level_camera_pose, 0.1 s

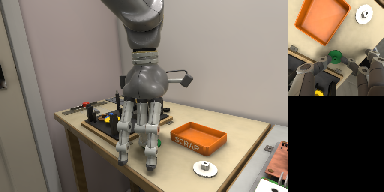R 1 202 384, 0 100 0, -31 0 -95, 26, tips 0 -26 176, 30 97 175, 0 24 178, -30 96 175. Camera 1028, -2 25 97, 100 7 0
R500551346500600500469500405026t500500500i500500500m500500500r500500500

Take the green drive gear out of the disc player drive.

R500551346500600500469500405027t500497500i500517490m500502500r500522487
